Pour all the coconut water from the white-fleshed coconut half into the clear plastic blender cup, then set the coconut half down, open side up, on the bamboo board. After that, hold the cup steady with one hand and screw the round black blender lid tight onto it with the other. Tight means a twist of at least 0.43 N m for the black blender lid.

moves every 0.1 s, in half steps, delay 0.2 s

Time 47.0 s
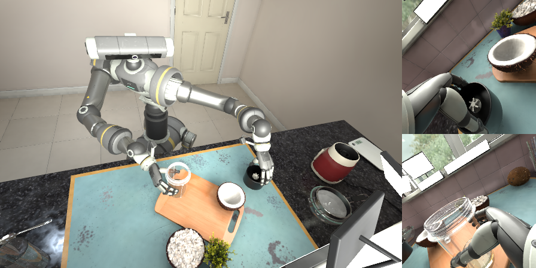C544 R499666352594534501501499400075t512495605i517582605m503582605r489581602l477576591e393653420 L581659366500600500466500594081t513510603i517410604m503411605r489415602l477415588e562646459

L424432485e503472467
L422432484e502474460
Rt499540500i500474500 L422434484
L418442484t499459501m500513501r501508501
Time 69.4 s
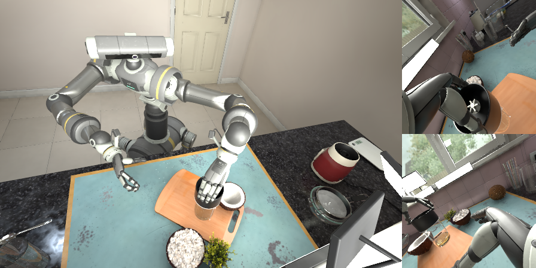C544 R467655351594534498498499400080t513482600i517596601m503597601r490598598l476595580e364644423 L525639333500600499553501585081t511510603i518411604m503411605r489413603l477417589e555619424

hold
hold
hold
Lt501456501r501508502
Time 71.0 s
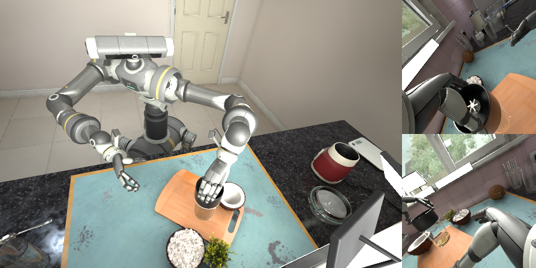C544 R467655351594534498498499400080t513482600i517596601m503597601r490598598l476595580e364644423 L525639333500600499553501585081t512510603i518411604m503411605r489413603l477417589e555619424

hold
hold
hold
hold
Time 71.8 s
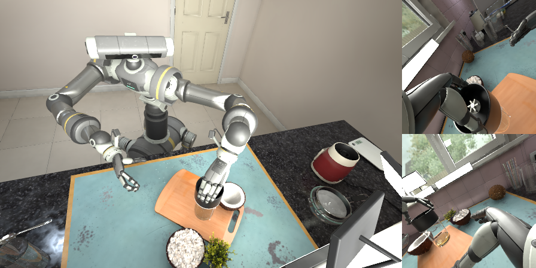C544 R467655351594534498498499400080t513482600i517595601m503597601r490598598l476595580e364644423 L525639333500600499553500585081t513510603i518411604m503411605r489413604l477417589e555619424

hold
L500498500
hold
hold
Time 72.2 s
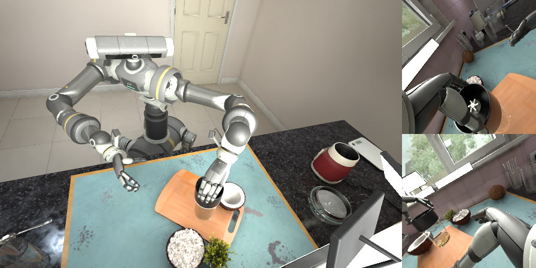C544 R467655351594534498498499400080t513482600i517596601m503597601r490598598l476595580e364644423 L525639333500600499553500585081t514510603i518411604m503411605r489413604l477417589e555619424

Lt500456501r501506501
L500500500t499474504i498511503m501509501r500504501
Lt500496501i500502500m500501500r500501500
Lt500501500i500499500m500499500r500499500
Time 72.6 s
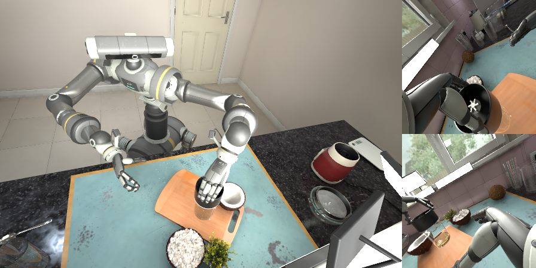C544 R467655351594534498498499400080t513482600i517596601m503597601r490598598l476595580e364644423 L525639333500600500553500585081t514510603i518411604m503411605r489413604l477417589e555619424

Ll500499500
Lt500499500i500498499m500499499r500498499l500499499
Lt500499500i500498499m500498499r500498499l500498499
Lt500503498i500494497m500496497r500495497l500496498
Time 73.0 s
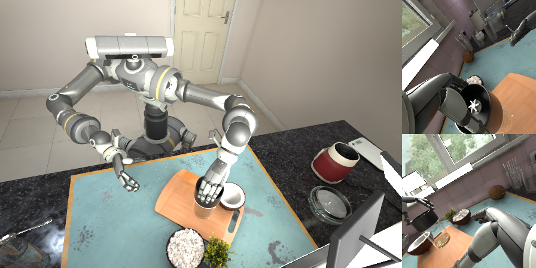C544 R467655351594534498498499400080t513482600i517596601m503597601r490598598l476595580e364644423 L525639333500600499553501585081t514513602i518411604m503410605r489412604l477417588e555619424

Lt499507496i500489494m500493496r500492496l499491494
Lt499507496i500488493r501493496l499489493
Lt499503498i500491495r501495497
L500496500t501501499i500495497l499494495
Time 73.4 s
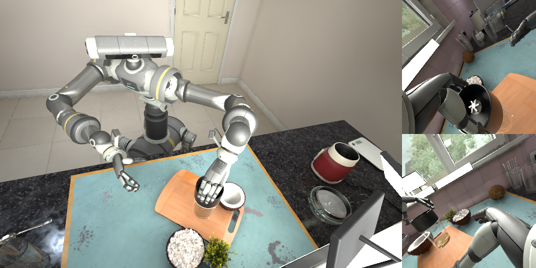C544 R467655351594534498498499400080t513482600i517596601m503597601r490598598l476595580e364644423 L525639333500600499553501585081t514517600i518406602m503404602r489406600l477412586e555619424

L500480500t501500500i500500499l500498498
L498462504502498501500t501500500i500501499l500499499
L502444510500492500500t499500500i500500499r500499500
L508438521500486500500i500498498
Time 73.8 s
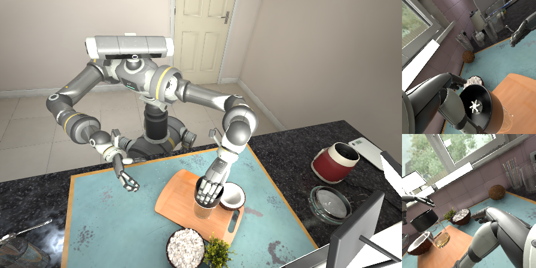C544 R467655351594534498498499400080t513482600i517596601m503597601r490598598l476595580e364644423 L525637333500600499553501585081t514519599i518403601m503402601r490403598l476406582e555620423

L512446538500478500500i500497498l499497498
L515456548500472500500i500497497
L514466549500472500500
L511474540500478500500
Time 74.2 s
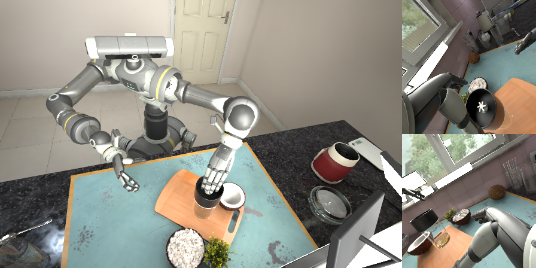C544 R467655350594534498498499400080t513482600i517597601m503597601r490598598l476595580e364644423 L527625337500600500544500590081t513519599i517406602m503402601r490402598l477406582e555619423

L510482528500484500500
R500500500 L506488518500488500500l500501500
L502494510
hold
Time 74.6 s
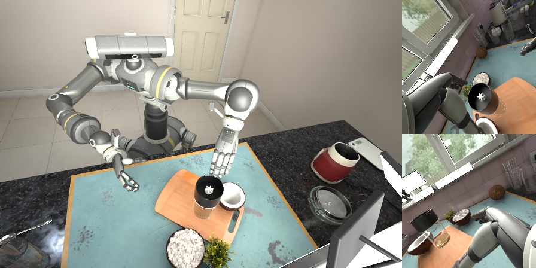C544 R467655351594534498498499400080t513482600i517597601m503597601r490598598l476595580e364644423 L530619346500600499528501596081t513519599i517406602m503402601r490402598l476404580e558610435

hold
hold
hold
hold
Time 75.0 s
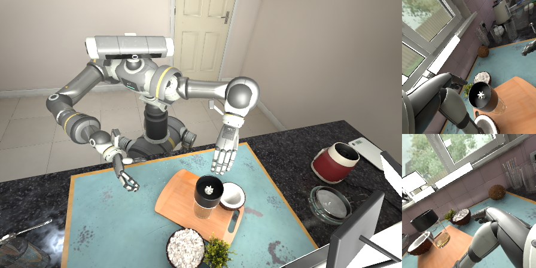C544 R467655351594534498498499400080t513482600i517597601m503597601r490598598l476595580e364644423 L530618347500600499525501597081t513519599i517406602m503402601r490402598l476405580e558609436

hold
hold
Ri500501499
Ri500501499
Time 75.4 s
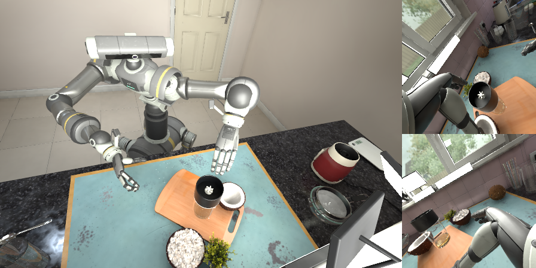C544 R467655351594534498498499400080t513482600i517597601m503597601r490598598l476595580e364644423 L530618347500600499525501597081t513519599i517406602m503402601r490402598l476405580e558609436

hold
hold
hold
hold
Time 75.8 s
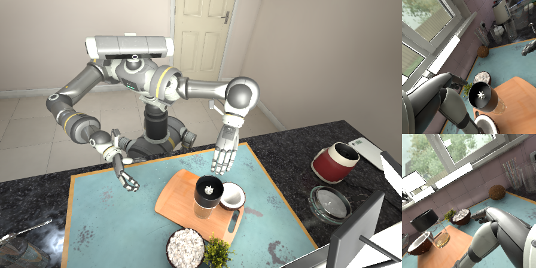C544 R467655351594534498498499400080t513482600i517595602m503597601r490598598l476595580e364644423 L530618347500600499526501597081t513519599i517406602m503402601r490402598l476405580e558609436

hold
hold
hold
hold
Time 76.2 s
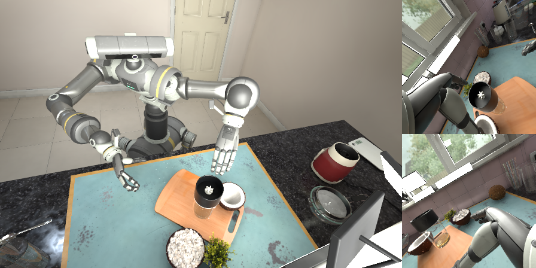C544 R467655351594534498498499400080t513482600i517595602m503597601r490598598l476595580e364644423 L530618347500600499526501597081t513519599i517406602m503402601r490402598l476405580e558609436

hold
hold
hold
hold
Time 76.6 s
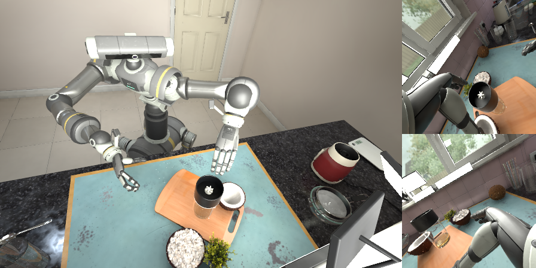C544 R467655351594534498498499400080t513482600i517595602m503597601r490598598l476595580e364644423 L530618347500600499526501597081t513519599i517406602m503402601r490402598l476405580e558609436

hold
hold
hold
hold
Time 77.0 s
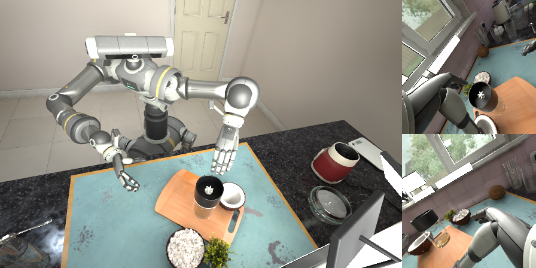C544 R467654351594534498498499400080t513482600i517595602m503597601r490598598l476595580e364644423 L530618347500600499526501597081t513519599i517406602m503402601r490402598l476405580e558609436

hold
hold
hold
hold
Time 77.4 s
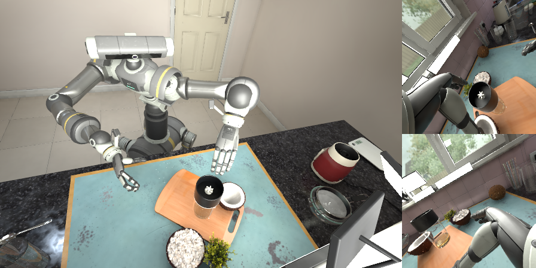C544 R467655351594534498498499400080t513482600i517595601m503597601r490598598l476595580e364644423 L530618347500600499526501597081t513519599i517406602m503402601r490402598l476405580e558609436

hold
hold
Ri500503498
hold
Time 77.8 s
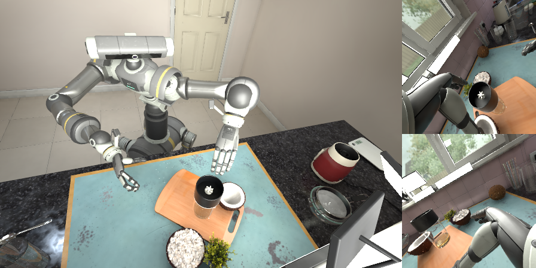C544 R467655351594534498498499400080t513482600i517596601m503597601r490598598l476595580e364644423 L530618347500600499526501597081t513519599i517406602m503402601r490402598l476405580e558609436

hold
hold
hold
hold
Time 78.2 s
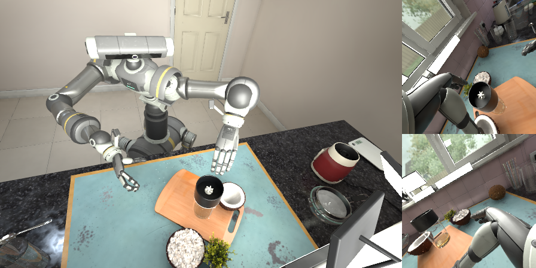C544 R467655351594534498498499400080t513482600i517595601m503597601r490598598l476595580e364644423 L530618347500600499526501597081t513519599i517406602m503402601r490402598l476405580e558609436

hold
hold
hold
hold
